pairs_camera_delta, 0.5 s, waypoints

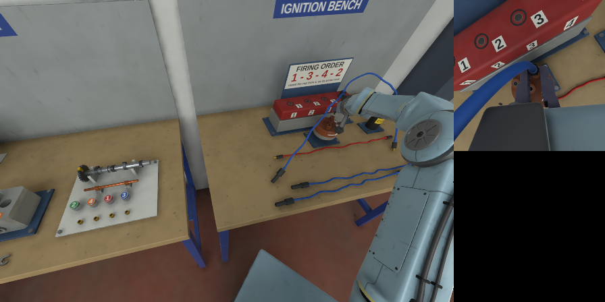R 470 -179 772, 8 -13 99, 99 7 -7, 15. Base. Camera 630, 0 -65 -76

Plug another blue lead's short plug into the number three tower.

position x=-1 y=+13 z=+15 rotation rx=-0.5 ry=+0.1 rz=-1.2 grip=-15 | base forward=+0 left=+0 turn_left=+0.0
